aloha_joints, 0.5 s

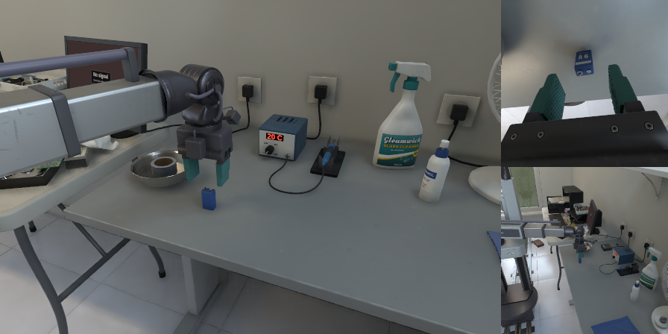R joints -73 118 118 0 -90 -21, 237 609 82, 0 0 -100, 100 6 0, 58. Torso joints 525. Camera 550 116 401, -36 81 -46, 92 40 -1
[-1.272, 0.118, 0.118, 0.000, -1.569, -0.360, 0.61, 0.525]

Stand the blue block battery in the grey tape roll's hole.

[-1.272, 0.118, 0.118, -0.001, -1.569, -0.359, 0.61, 0.491]
